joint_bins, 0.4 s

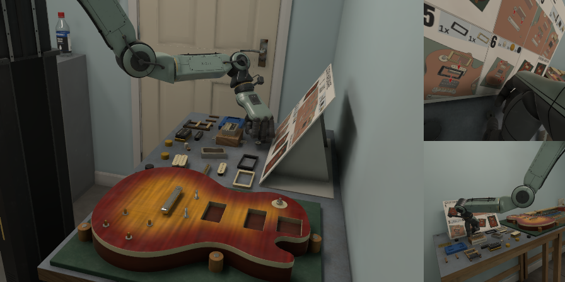R joints -53 24 67 -37 -87 86, 520 381 12, 0 0 -100, 85 -53 0, 13, tips 22 34 129, 23 80 130, 8 52 90, -14 48 80. Torso joints 779. Base. Camera 890 -732 498, -40 83 -39, 89 45 5

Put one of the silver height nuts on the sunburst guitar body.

128 130 116 128 137 134 30 128 128 128 128 128 128 128 128 128 128 128 128 128 128 128 128
